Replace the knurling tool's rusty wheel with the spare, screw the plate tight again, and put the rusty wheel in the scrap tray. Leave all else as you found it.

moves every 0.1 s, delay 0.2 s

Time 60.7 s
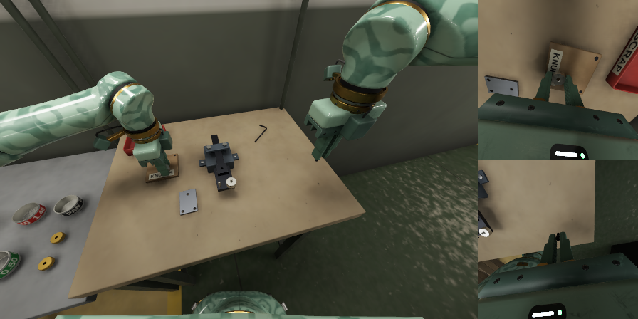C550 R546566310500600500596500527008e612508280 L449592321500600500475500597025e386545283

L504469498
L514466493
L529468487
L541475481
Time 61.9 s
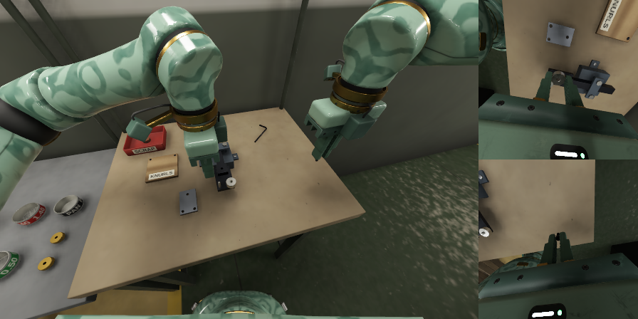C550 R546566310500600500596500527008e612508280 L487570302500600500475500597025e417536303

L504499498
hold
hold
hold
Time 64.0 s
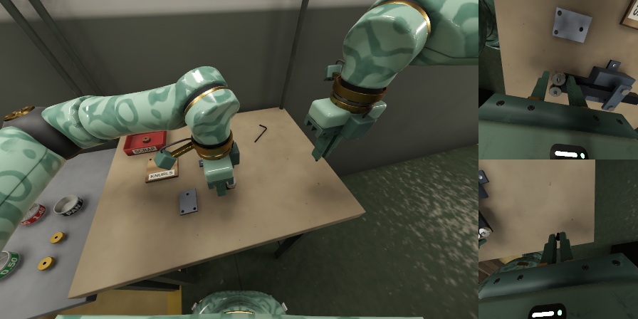C550 R546566310500600500596500527008e612508280 L490584301500600500475500597035e419545303

L500494500
L500486500e502494501
L497481499500506500505e499489501
L492480498500517500500e493483499
L485484497500530500508e486482496
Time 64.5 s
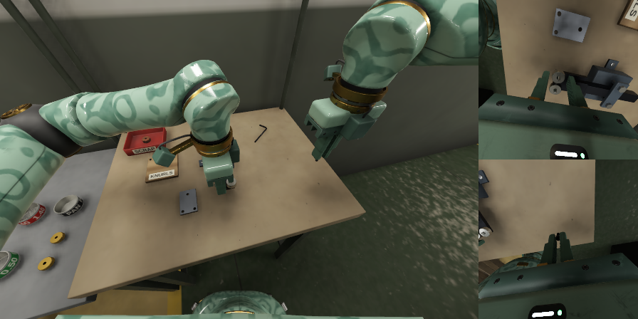C550 R546566310500600500596500527008e612508280 L490580301500600500476500597035e419542303

L480491495500541500500e479484493
L477498494500547500509e475487490
L476500495500550500500e473487488
L477500495499550500508e475488488
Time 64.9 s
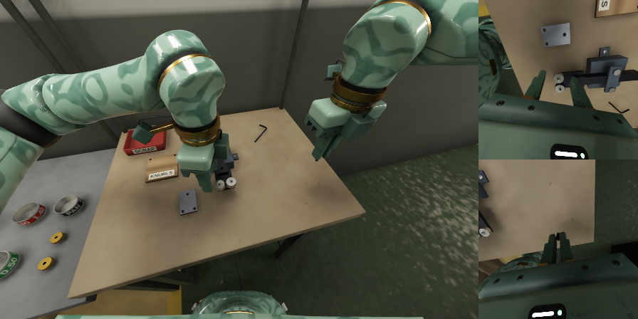C550 R546566310500600500596500527008e612507280 L483575300500600500526500597057e411535300

L478501495499550500500e476489487
L481507495500544499505e478495487
L483516495500536500500e481503489
L487526496499523501500
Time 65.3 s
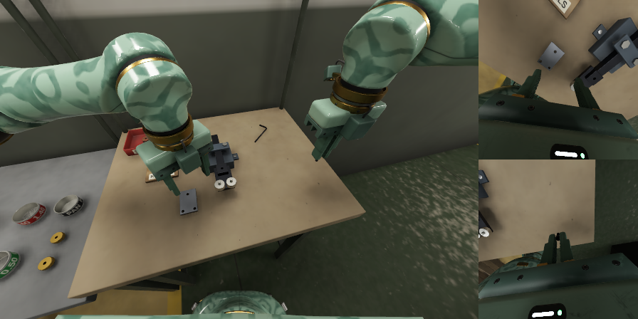C550 R546566310500600500596500527008e612508280 L473576298500600500585500552070e400531294

L494533498500510500500
L499531499
L500523499500500500500
L500513500
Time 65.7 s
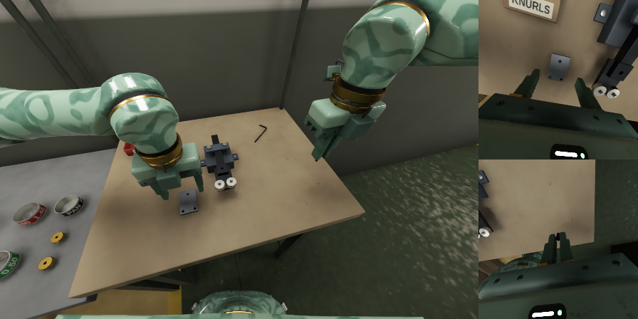C550 R546566310500600500596500527008e612508280 L469588297500600500597500526070e396538292

hold
hold
hold
L500505499500500500484
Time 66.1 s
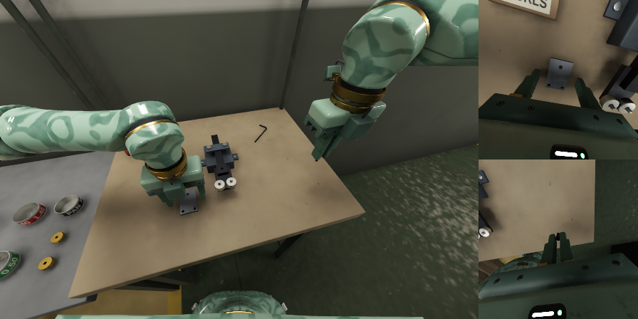C550 R546566310500600500596500527008e612508280 L469593297500600500597500526070e396540292

L500510499
L500508499500499500500
hold
hold
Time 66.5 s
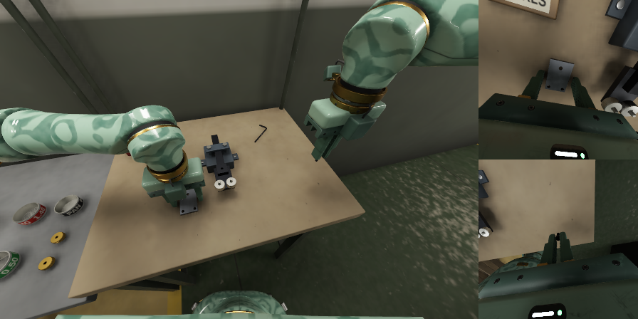C550 R546566310500600500596500527008e612508280 L469596297500600500596500526054e396541292

L500499499500500500476
hold
hold
hold
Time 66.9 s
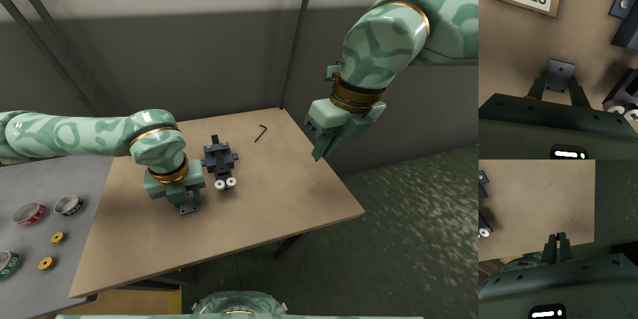C550 R546566310500600500596500527008e612508280 L469596296500600500596500527042e396541292

L500498500
L500491500
L500482500
L500473499
L502465501
L510461506
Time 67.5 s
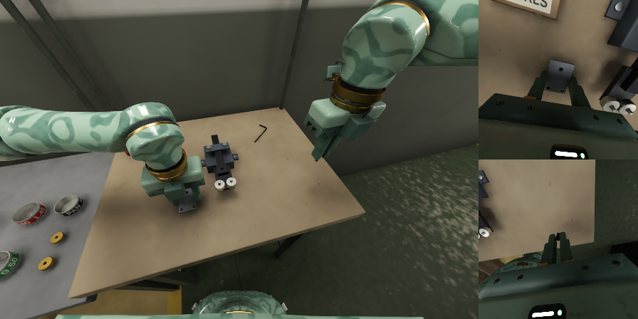C550 R546566310500600500596500527008e612508280 L469591297500600500596500527042e396537292

L519464511
L532477518500501500500
L540492523
L537499522501501500500e536500516
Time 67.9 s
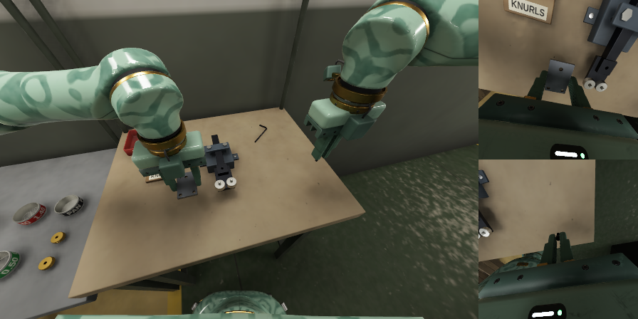C550 R546566310500600500596500527008e612508280 L475575300500600500596500527042e405528297

L530501518
L520504511
L510507505
L504505502
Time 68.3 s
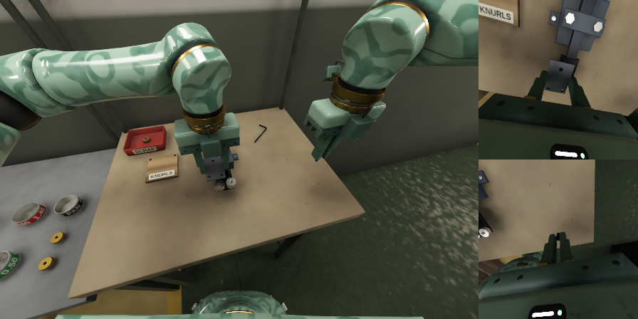C550 R546566310500600500596500527008e612508280 L490575309500600499597501525042e418528302

hold
hold
hold
L500503496
